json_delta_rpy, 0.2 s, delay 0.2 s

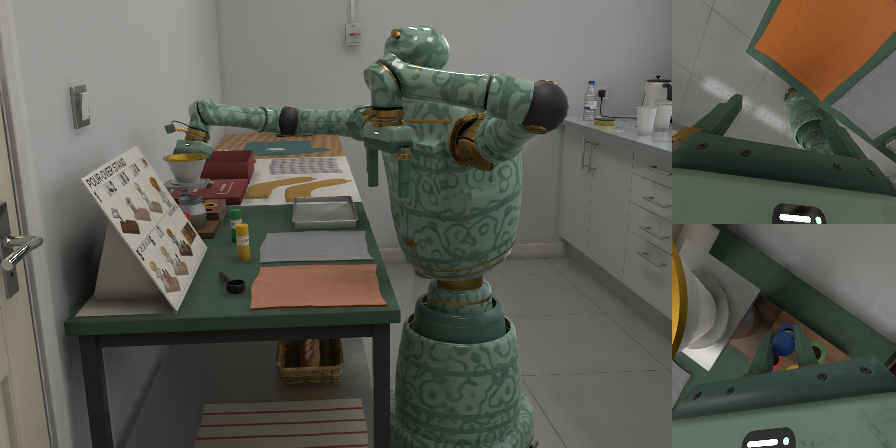R 656 -400 119, 39 18 -90, 41 -91 0, 27. L 418 332 214, 0 0 -100, 0 -100 0, 110. Base. Camera 1085 1500 492, -41 -87 -25, -90 43 -2

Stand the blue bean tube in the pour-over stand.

{"right": {"position": {"x": 1.9, "y": 0.8, "z": -1.9}, "grip": 0.13}}
